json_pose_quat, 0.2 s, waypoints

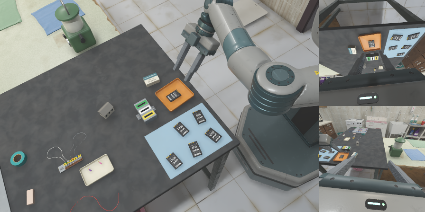R 420 -532 228, 90 16 -41, 14 -99 -8, 128. L 573 -208 118, 56 12 -82, -22 98 -1, 54. Camera 794 302 859, -10 -49 -87, -91 39 -11
{"right": {"position": [0.420, -0.532, 0.228], "rotation": [0.073, -0.839, -0.037, -0.537], "gripper": 0.128}, "left": {"position": [0.573, -0.208, 0.118], "rotation": [0.296, -0.107, 0.949, 0.031], "gripper": 0.054}}

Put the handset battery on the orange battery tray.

{"right": {"position": [0.421, -0.531, 0.228], "rotation": [0.072, -0.839, -0.037, -0.538]}, "left": {"position": [0.572, -0.208, 0.120], "rotation": [0.292, -0.107, 0.950, 0.037]}}
